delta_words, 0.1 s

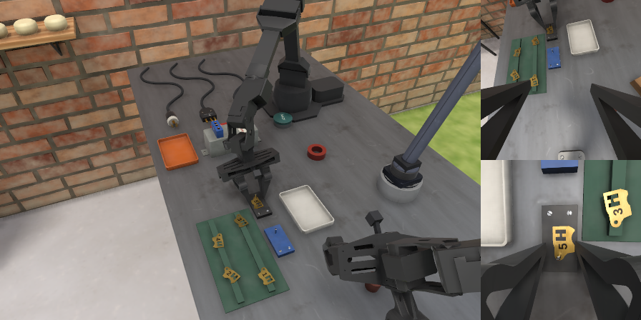R 23 625 577, 17 95 -26, -91 5 -41, 32. L 160 481 323, -29 74 61, 96 20 22, 66. Camera 648, -2 66 75, 100 2 0

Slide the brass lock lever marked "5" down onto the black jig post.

R left 1 up 10 away 2 tipaway 0 open 18 L right 0
